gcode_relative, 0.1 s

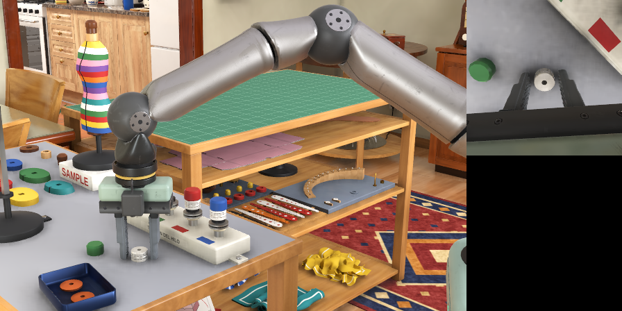R 631 197 13, 0 0 -100, -97 -26 0, 38. Base. Camera 207 1084 465, 27 -92 -29, -96 -28 0

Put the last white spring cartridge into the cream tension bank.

G91 G1 X0.2 Y-0.7 Z0.6 A0.0 B0.0 C0.0 S0.0
